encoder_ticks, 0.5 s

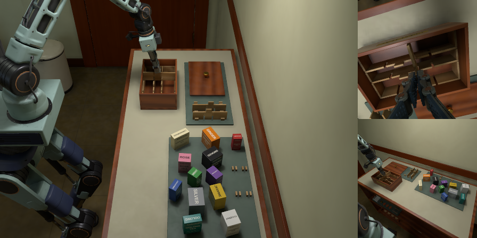R joints -50 40 -7 97 -6 36 51, 455 370 122, 20 0 -98, 1 100 0, 4. Torso joints 369. Base. Camera 528 -906 1077, 1 71 -71, 100 -1 1
1476,2507,1967,3146,1978,2452,2624,4,369,0,0,2048

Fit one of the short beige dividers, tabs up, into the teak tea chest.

1476,2514,1967,3147,1978,2445,2625,0,369,0,0,2048
